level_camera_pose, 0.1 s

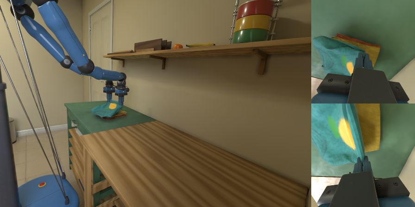R -270 277 1195, 1 100 1, 57 -1 82, 7. L -396 276 1282, 0 100 1, 57 -1 82, 7. Base. Camera 397, 2 21 98, 100 -8 0
R433569549501600501557499582007 L401569571500600501557499582007 B500500500

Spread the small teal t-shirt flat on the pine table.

R433570549500600501557500582005 L401570571500600501557499582005
